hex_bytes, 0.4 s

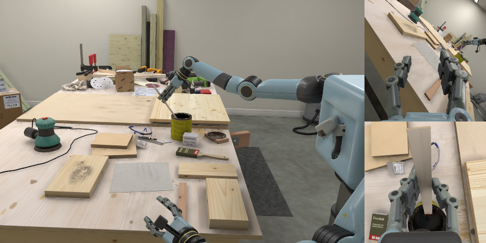R -86 450 1617, -61 79 5, 8 0 100, 22. L -54 529 764, -56 2 83, 63 -65 44, 50. Camera 660, 1 33 94, 100 -3 0

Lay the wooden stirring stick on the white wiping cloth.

9437F26897FC88E801E2580080080080080080085A
